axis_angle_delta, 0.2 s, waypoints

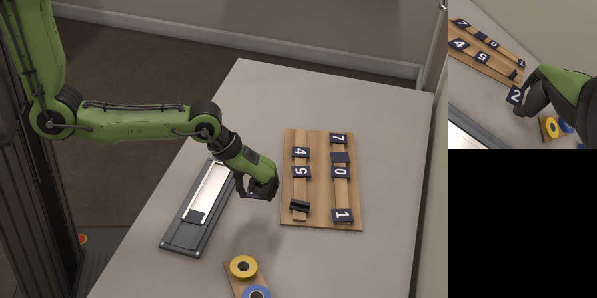R 491 -244 77, 1 -2 -100, 98 -21 1, 26, tips 15 18 124, 15 74 125, 6 44 65, -10 41 58. Base. Camera 411 -1099 946, 1 76 -65, 100 -2 -1

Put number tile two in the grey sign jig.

position: -5.1 -3.0 0.0; rotation: -0.12 0.00 -0.99 4.0; gripper: 1.1; thumb: 0.0 0.7 -0.1; index: 0.0 -0.7 0.0; middle: 0.0 0.0 0.0; ring: 0.0 0.0 0.0
